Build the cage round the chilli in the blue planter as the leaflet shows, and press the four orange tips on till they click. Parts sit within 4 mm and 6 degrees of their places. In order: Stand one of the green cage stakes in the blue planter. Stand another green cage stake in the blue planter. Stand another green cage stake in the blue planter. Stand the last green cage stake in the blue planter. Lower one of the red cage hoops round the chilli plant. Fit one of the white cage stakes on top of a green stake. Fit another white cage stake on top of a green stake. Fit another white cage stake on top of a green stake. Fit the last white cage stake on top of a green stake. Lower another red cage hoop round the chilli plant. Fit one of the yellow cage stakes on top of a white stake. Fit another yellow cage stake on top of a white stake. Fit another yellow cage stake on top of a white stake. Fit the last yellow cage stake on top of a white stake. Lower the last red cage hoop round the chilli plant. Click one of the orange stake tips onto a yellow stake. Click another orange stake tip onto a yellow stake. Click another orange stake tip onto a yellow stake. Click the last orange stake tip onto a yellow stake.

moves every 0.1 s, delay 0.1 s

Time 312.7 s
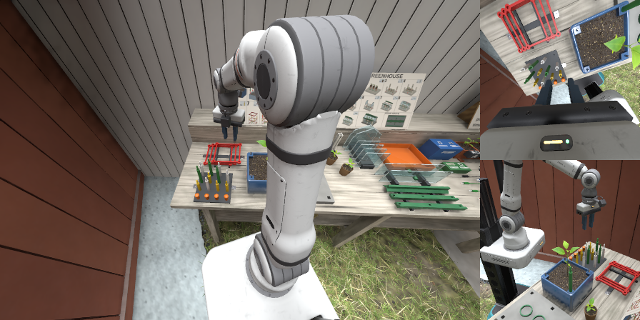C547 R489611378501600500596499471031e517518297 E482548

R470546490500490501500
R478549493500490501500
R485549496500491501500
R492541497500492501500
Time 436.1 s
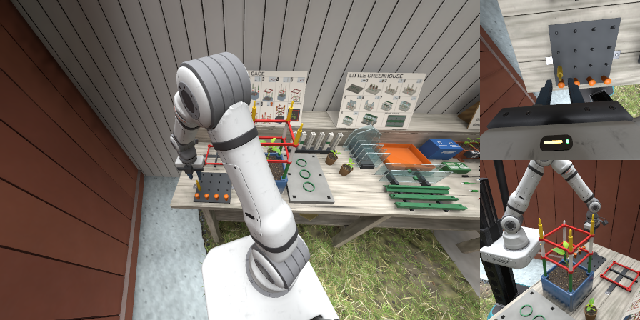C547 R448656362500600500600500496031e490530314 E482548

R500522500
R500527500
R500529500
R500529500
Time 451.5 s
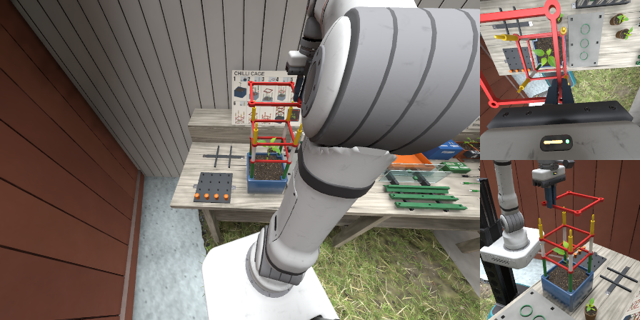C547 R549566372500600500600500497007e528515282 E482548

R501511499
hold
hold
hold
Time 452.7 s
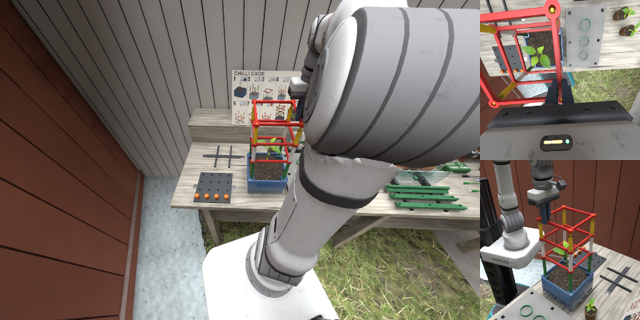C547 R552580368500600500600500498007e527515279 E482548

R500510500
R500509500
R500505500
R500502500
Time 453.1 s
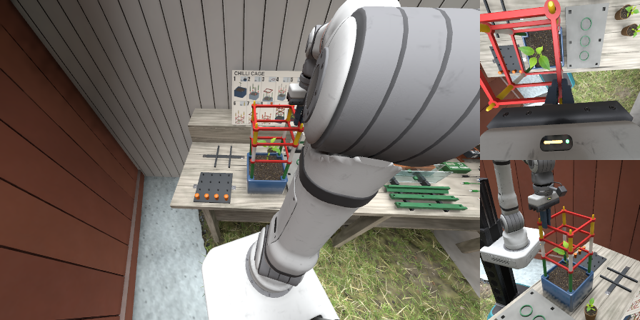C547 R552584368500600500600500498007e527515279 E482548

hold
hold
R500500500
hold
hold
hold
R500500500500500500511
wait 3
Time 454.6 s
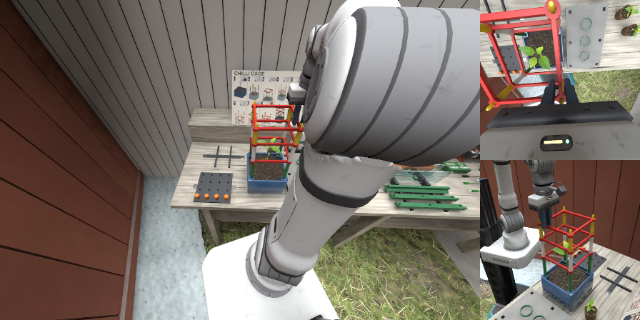C547 R552583368500600500600500498018e527515279 E482548

R497467499
R491459497500500500520
R480458494
R468465491
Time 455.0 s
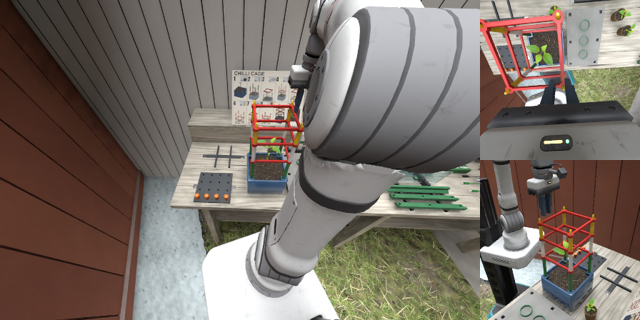C547 R550569367500600500600500498023e527515278 E482548

R457479488
R451493486
R449504485499501500500
R449511485
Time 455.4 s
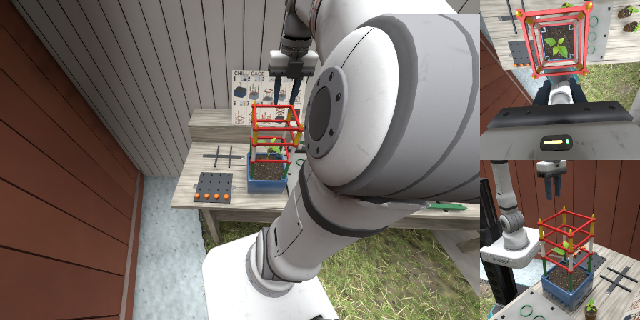C547 R531562362501600500600499498038e526515271 E482548

R449516485
R449518485
R450518485
R452518487
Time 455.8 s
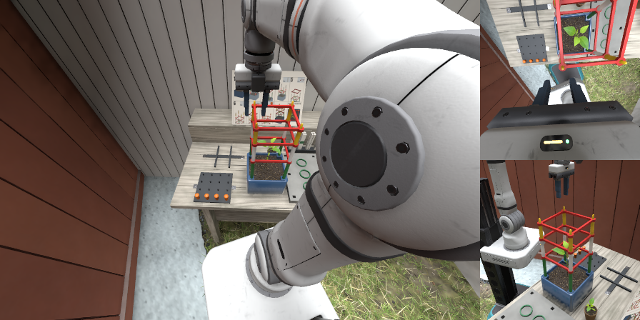C547 R510568356501600500600499497038e527515266 E482548

R458520488
R465526490
R473537492
R479547494
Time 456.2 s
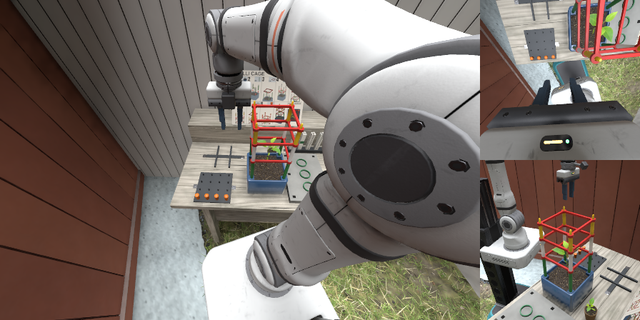C547 R493578351501600500600499497038e529515266 E482548

R485553496500501501500
R489554497
R492554497
R494554497
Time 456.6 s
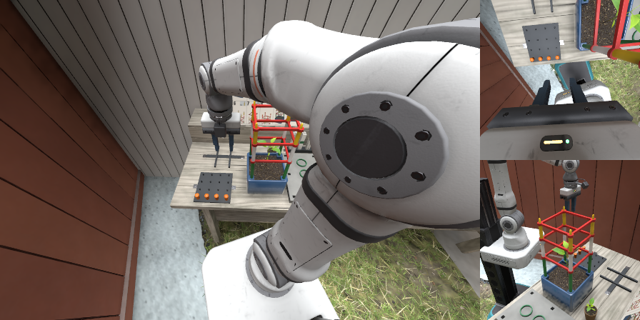C547 R487600350500600500600500496038e528515270 E482548

R495554498
R496554498
R497554499
R498553499
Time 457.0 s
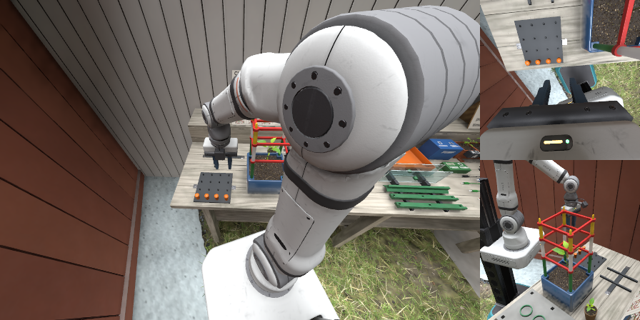C547 R485623349500600499600500496038e523515279 E482548

R498553499
R498554499
R499554499501501500500
R500552499
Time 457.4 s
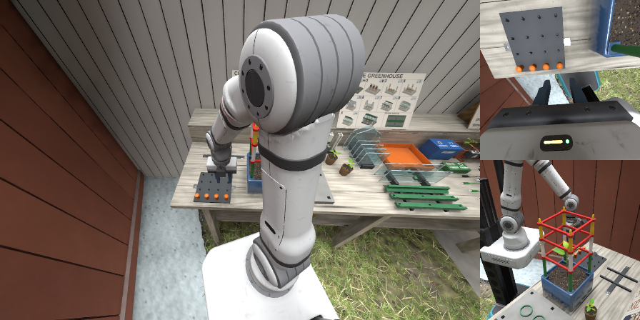C547 R484647349500600499600500496038e515518293 E482548

R500548499
R500541500500500500500
R500529500
R500517500
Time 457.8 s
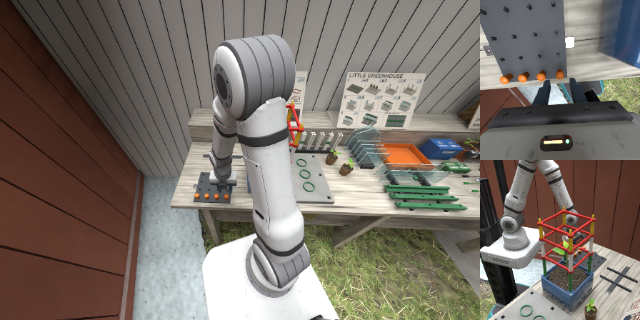C548 R484666348501600500600499496038e505524310 E482548

R500507499
hold
hold
hold
R501505500
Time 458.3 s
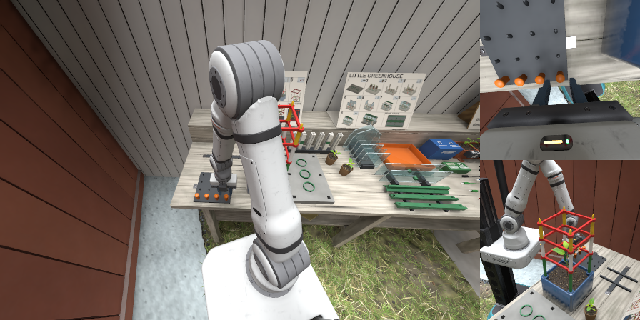C547 R483669348500600500600500496038e503526314 E482548

R501511500
R500517500
R500520499
R500518499
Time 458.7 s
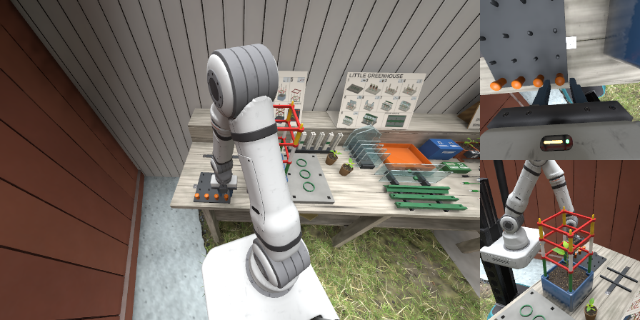C547 R484673348500600500600500496038e501529318 E482548

R500512500
R500506500
hold
hold
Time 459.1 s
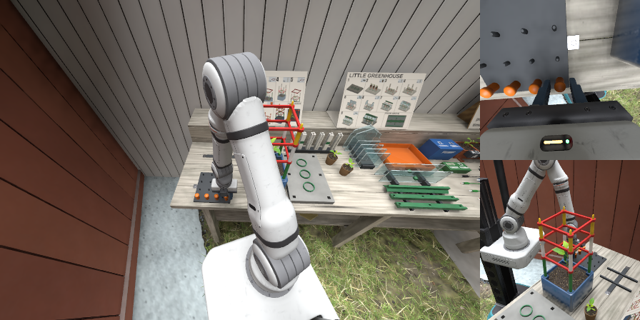C547 R484679348500600500600500496038e498532323 E482548

R500499500500500500462
hold
hold
hold
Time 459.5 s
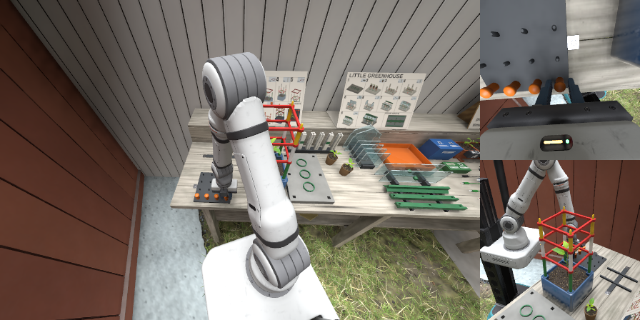C547 R484679348500600500600500496027e498532323 E482548

hold
hold
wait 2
R500492500
R500482500
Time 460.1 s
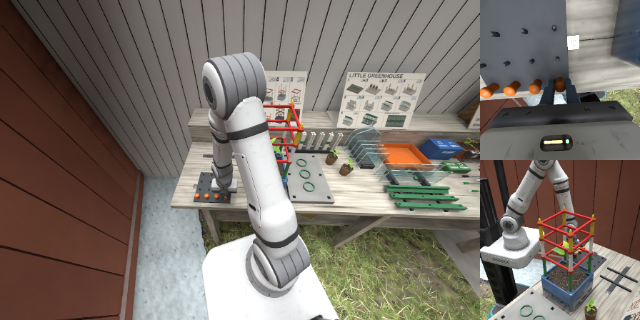C547 R484679348500600500600500496020e498532323 E482548

R500468500
R500458500
R500451500
R501447500
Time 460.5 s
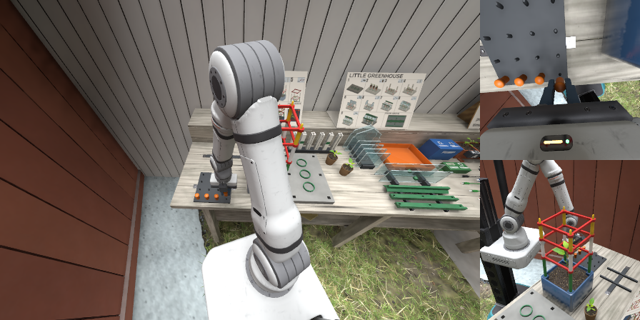C547 R484667348500600500600500496020e504525312 E482548

R501445501
R501444502
R502444502
R502444503
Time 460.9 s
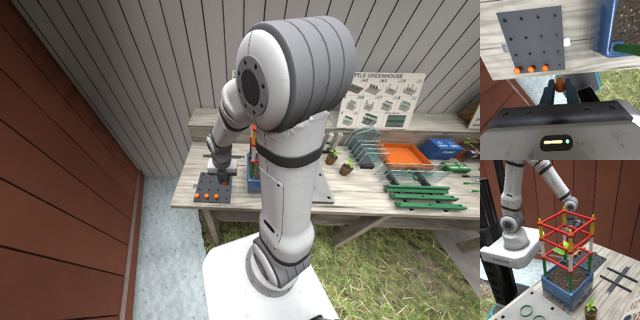C547 R484644348500600500600500496020e515517293 E482548

R503444503500499500500
R503445504
R504445504
R505445505
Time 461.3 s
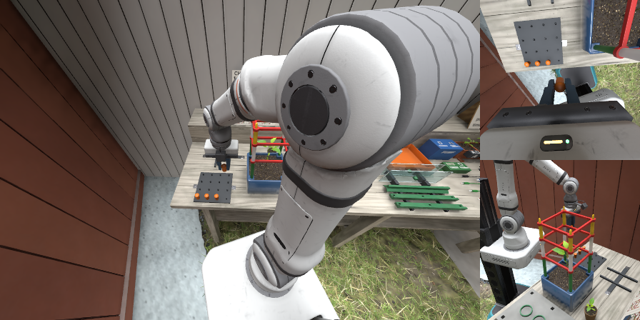C547 R485620349500600501600500497020e523515278 E482548

R507445506
R508445507
R510446509
R513447511
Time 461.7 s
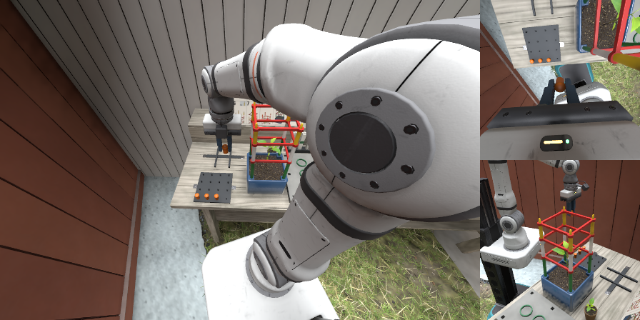C547 R488596351500600501600500496020e527515270 E482548

R519451515499499500500
R524455519
R531467524
R537479528
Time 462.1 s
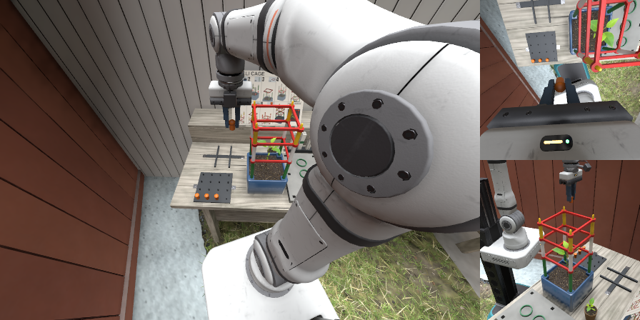C547 R496575357499600500600501497020e527515270 E482548

R542486531
R545488533
R546489534
R546490534
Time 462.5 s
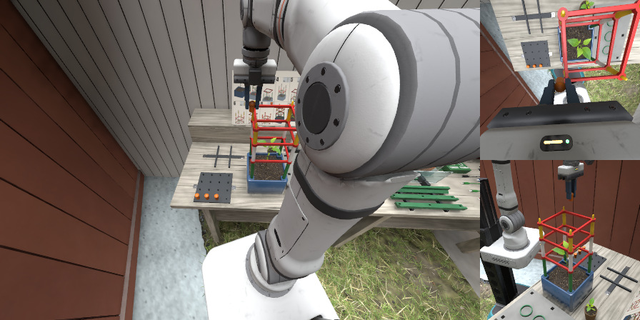C547 R513567369499600499600501497020e525515277 E482548

R546491534
R546492534
R546495534
R546498533
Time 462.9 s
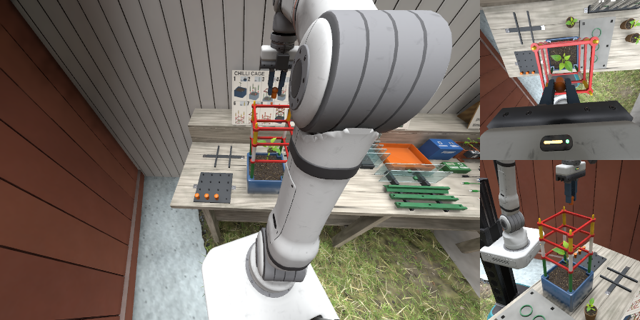C547 R532562382500600499600500497020e527517291 E482548

R543505530
R536511526501499500500
R523515517
R511514508
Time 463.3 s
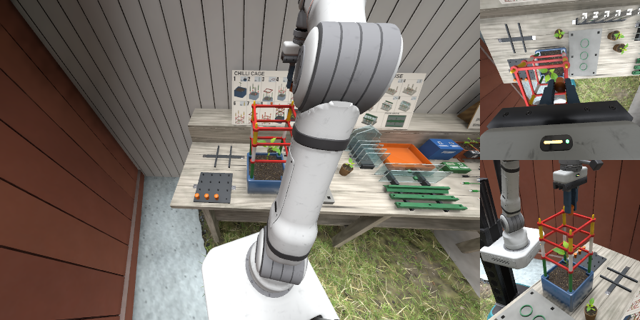C548 R550564395500600499600500498020e532520305 E482548

R504509502
hold
hold
hold
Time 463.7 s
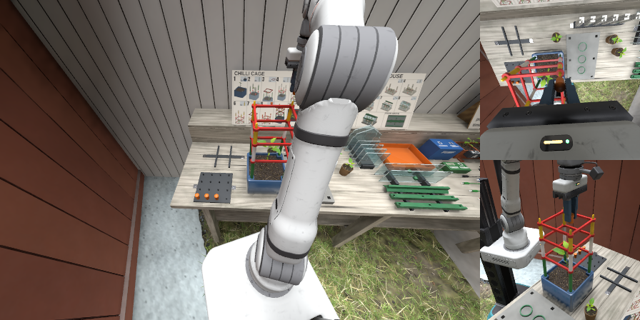C547 R553568397500600500600500498020e533521307 E482548

R500507500
R500515500
R500519500
R500518500
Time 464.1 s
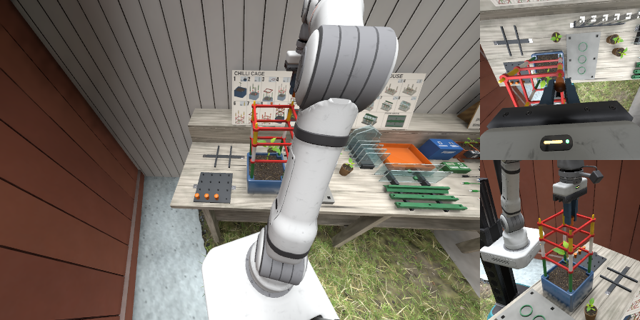C547 R553571397500600500600500498020e533521307 E482548

R500516500
R500513500
R500511499
R500509499
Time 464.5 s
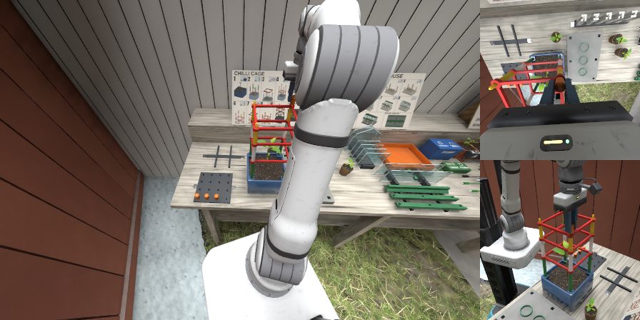C547 R553578397500600500600500498020e533521306 E482548

R500509500
R500511501
R500511501
hold
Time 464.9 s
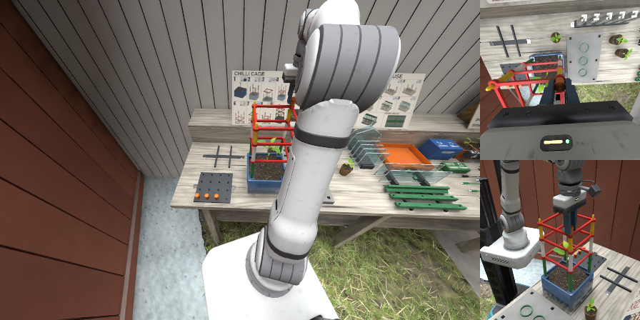C547 R553579397500600501600500498020e533521307 E482548

hold
R500506501
R500502501499500500518
hold
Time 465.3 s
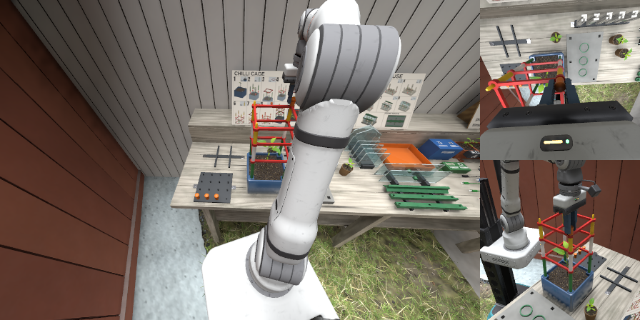C547 R553579397500600501600500498020e533521306 E482548

hold
R500501500
hold
R500499500
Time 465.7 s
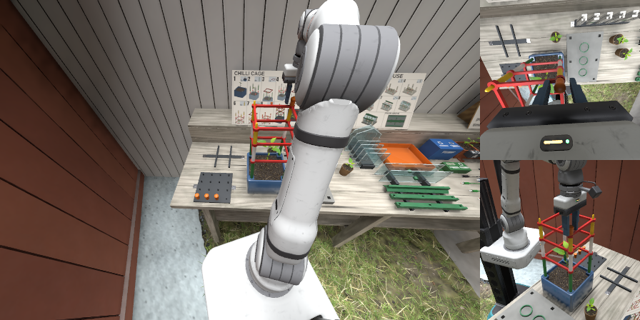C547 R553579397500600500600500498038e533521306 E482548

R500498500
R500492500
R499483500
R496472497
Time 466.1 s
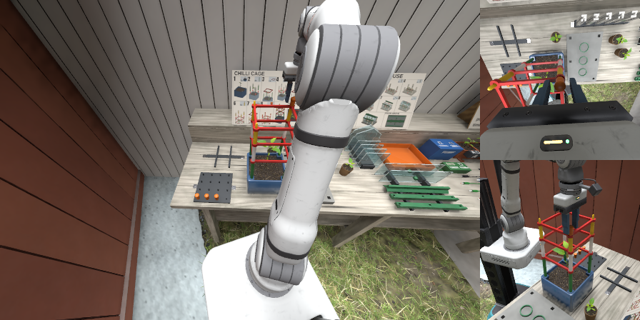C547 R553577397500600500600500498038e533521306 E482548

R490466494
R476470486
R463479478
R455489473
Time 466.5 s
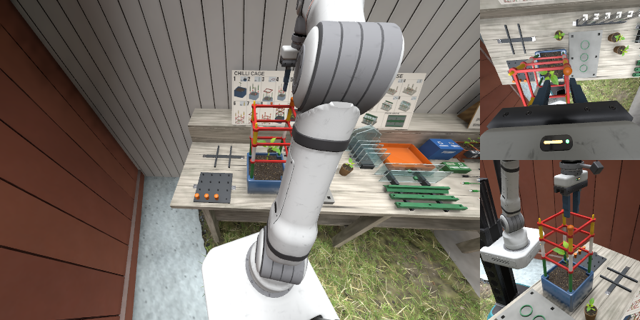C548 R546565393500600500600500498038e531520303 E482548

R453497471
R452504471499501500500
R452507471
R452510472
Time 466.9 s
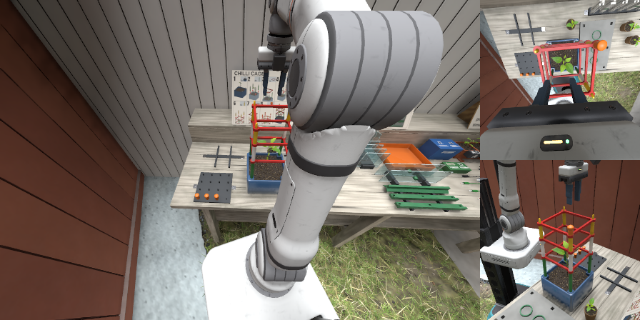C547 R526564381501600500600499497038e526516290 E482548

R453512472
R453513472
R454516472
R457522474
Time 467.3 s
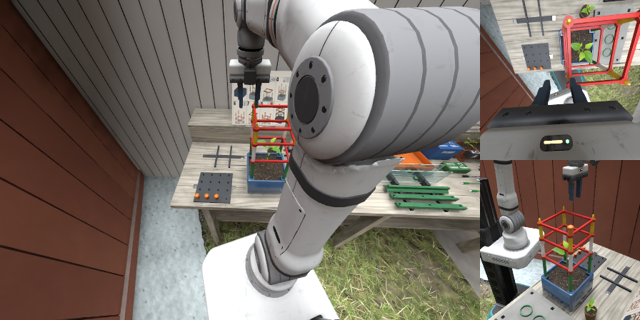C547 R506569369501600500600499497038e525515280 E482548

R459529476
R463535478
R467541481
R472546483500501501500
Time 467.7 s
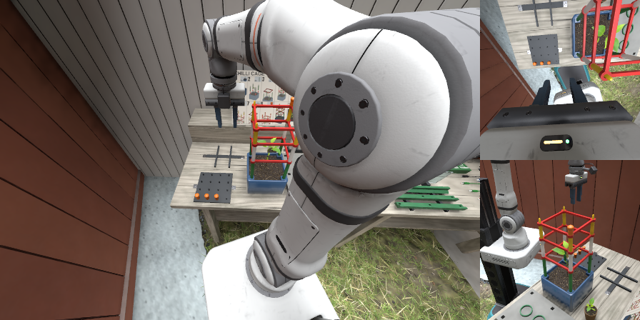C547 R489582359501600500600499497038e525515275 E482548

R476549486
R480551488
R483552490
R486553491
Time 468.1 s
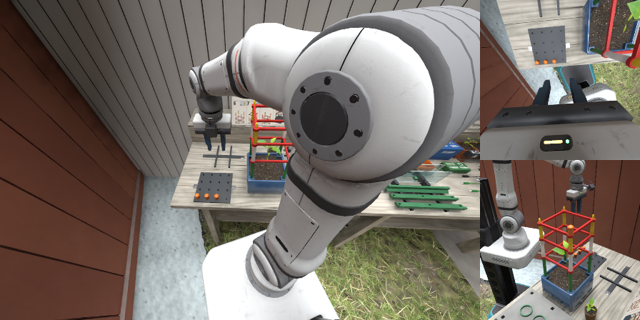C547 R479603353500600500600500497038e524515277 E482548

R488553492500500500500
R490554493
R492555495
R494555496
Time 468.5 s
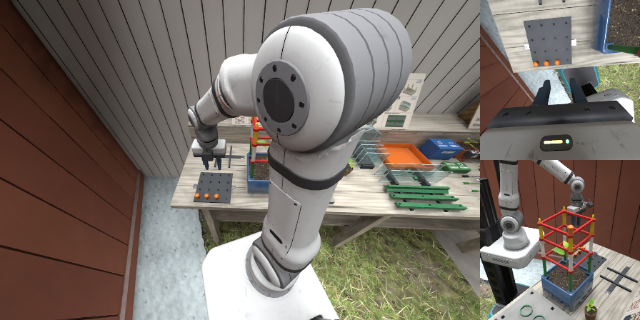C547 R474627350501600500600499496038e518516285 E482548

R495555496
R497555497
R498554498
R498551499
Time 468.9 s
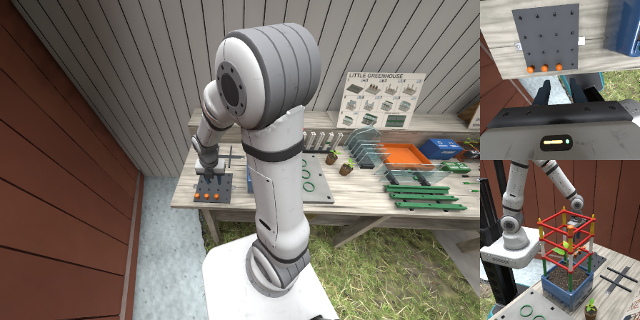C547 R472650349501600500600499497038e508520299 E482548

R499545499
R500534499
R500522499500501500500
R500510500
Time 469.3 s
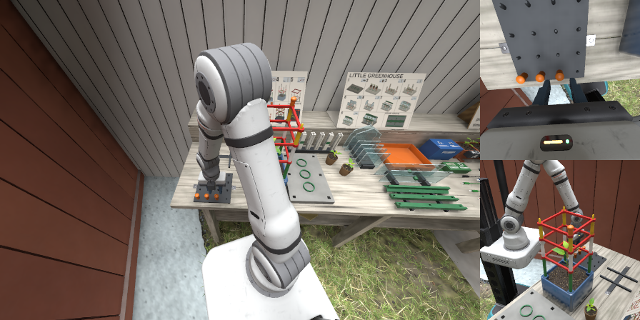C548 R472668349500600500600499496038e498527312 E482548

hold
hold
hold
R500505499
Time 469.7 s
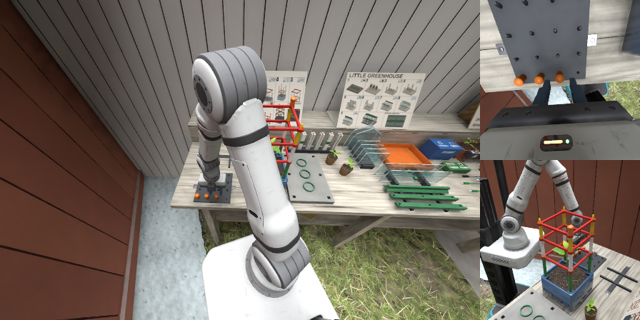C547 R472669349500600500600499496038e496528314 E482548

R500511499
R500517500
R500519500
R500517500
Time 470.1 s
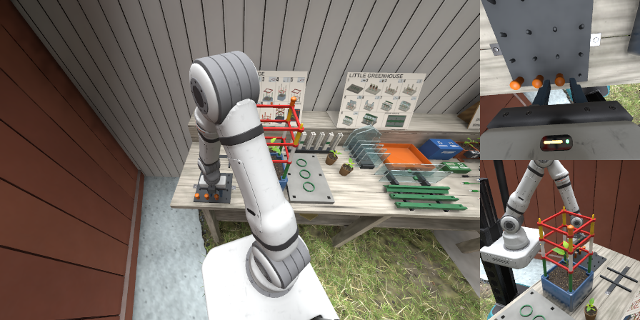C547 R472675349501600499600499496038e494531317 E482548

R500512500
R500506500
hold
hold
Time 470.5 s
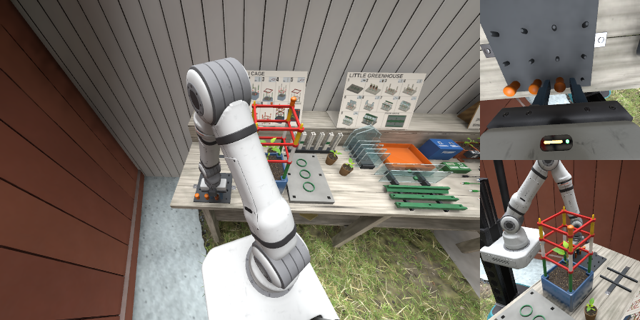C547 R472679349500600500600499496038e491534321 E482548

R500499500501500500462
hold
R500500500500500500500
R500500500
hold
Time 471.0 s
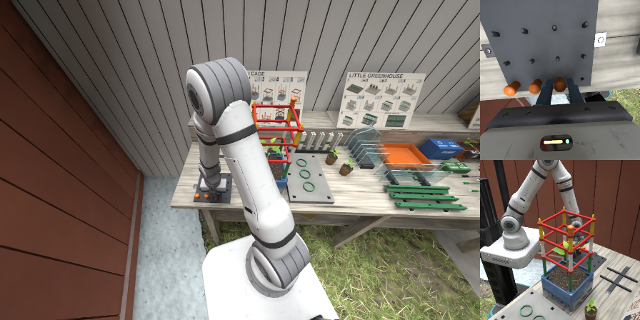C547 R472679349500600500600500496025e491534321 E482548

hold
hold
hold
R500491500
R500481500
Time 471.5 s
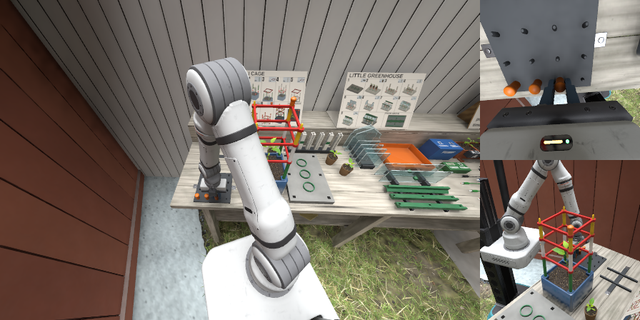C547 R472679349500600500600500496020e491534321 E482548

R500469500
R500459500
R501450500
R502446500
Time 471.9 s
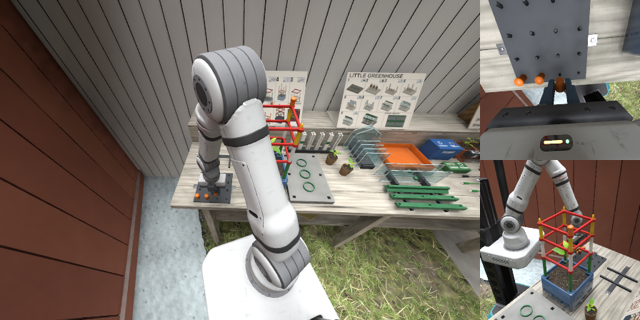C548 R472667349500600500600500496020e498527312 E482548

R502445501
R503445501499499500500
R504444501
R506445501
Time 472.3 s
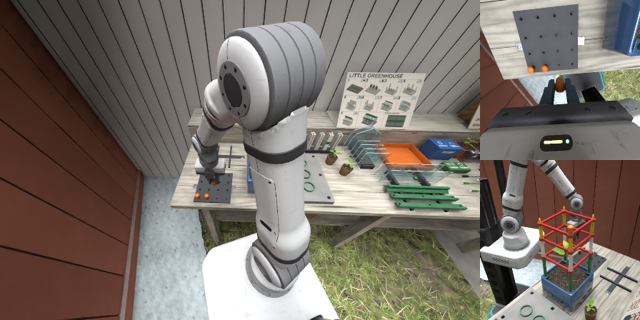C547 R473643349500600500600500496020e510519296 E482548

R507445501
R508445502
R510445502
R512446502
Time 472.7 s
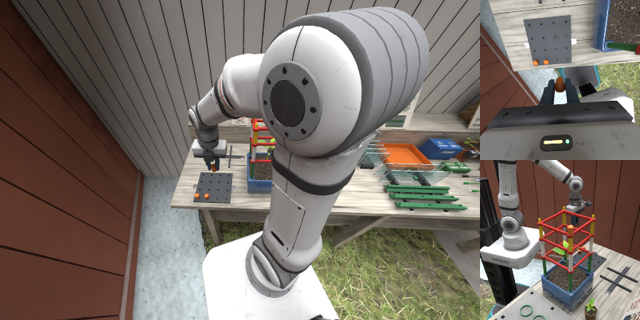C547 R476620349500600500600500497020e520515282 E482548

R515447503
R518448503
R522449504500499500500
R525451504
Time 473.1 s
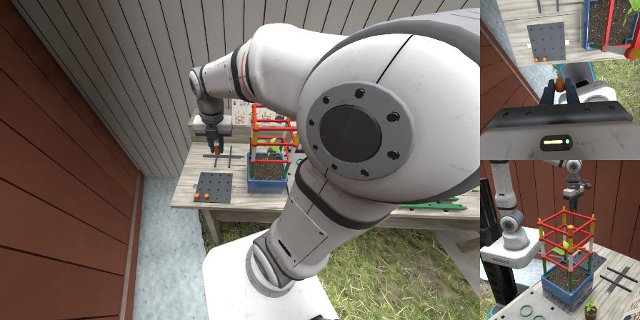C547 R482597350500600500600500496020e527515272 E482548

R530455505
R536459506
R542465507
R547472508
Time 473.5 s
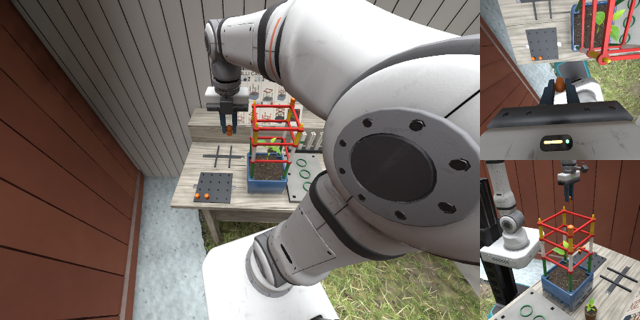C547 R495577352499600500600501497020e529515265 E482548

R551479508
R553484508
R554487508
R555488509
